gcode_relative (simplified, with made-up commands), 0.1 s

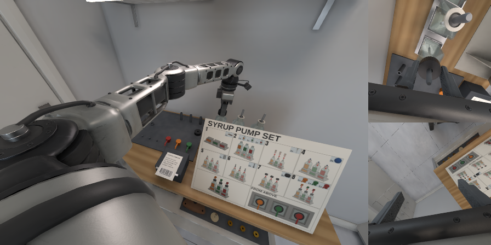R 371 -284 432, 0 0 -100, 0 100 0, 110. L 609 283 191, 0 0 -100, -85 -52 0, 42. Base. Head 44 40. Camera 101 60 545, 55 54 -64, 70 -71 0

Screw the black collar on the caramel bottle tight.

T2 G91 G1 X0.0 Y0.0 Z-1.5 A0.0 B0.0 C-4.1 S36.2
